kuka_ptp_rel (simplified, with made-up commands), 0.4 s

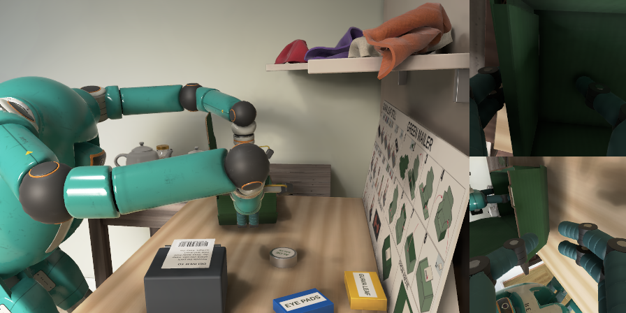R joints 72 67 -33 69 -52 85 -79, 575 -246 911, -3 83 -56, 3 -56 -83, 20, tips 0 -18 144, 12 19 145, -12 18 146. L joints 110 44 -81 81 -89 87 -28, 565 95 835, 0 8 -100, 3 -100 -8, 59, tips 0 38 146, 12 -38 146, -12 -38 146. Torso joints 395. Base. Camera 595 -1070 1192, -5 98 -21, 100 4 -4

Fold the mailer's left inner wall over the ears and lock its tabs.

R: PTP_REL {A1 -2.37, A2 -2.72, A3 -1.16, A4 0.54, A5 -2.01, A6 -3.51, A7 -1.70}
R: GRIP(29.8)
L: PTP_REL {A1 0.02, A2 -0.02, A3 -0.01, A4 0.03, A5 0.00, A6 0.01, A7 0.06}
L: GRIP(69.3)
